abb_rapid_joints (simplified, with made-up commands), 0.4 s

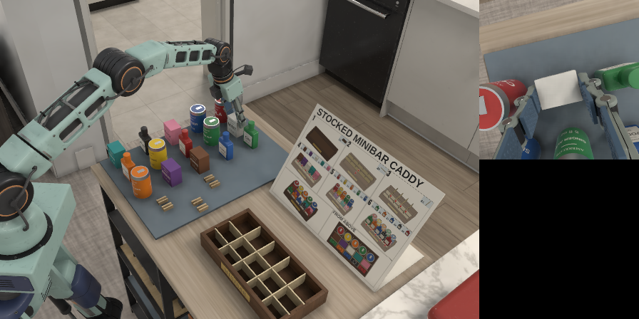R joints -52 65 3 46 -7 54 16, 499 591 955, 21 18 -96, 65 -76 0, 51. Torso joints 418. Base. Camera 541 -671 1909, -1 74 -67, 100 4 2
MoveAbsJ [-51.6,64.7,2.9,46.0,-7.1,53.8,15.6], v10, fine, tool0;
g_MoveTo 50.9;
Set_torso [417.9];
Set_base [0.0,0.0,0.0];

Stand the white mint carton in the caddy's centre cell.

MoveAbsJ [-51.6,63.3,3.0,45.7,-7.0,55.6,15.4], v50, fine, tool0;
g_MoveTo 42.3;
Set_base [-0.1,0.0,0.0];
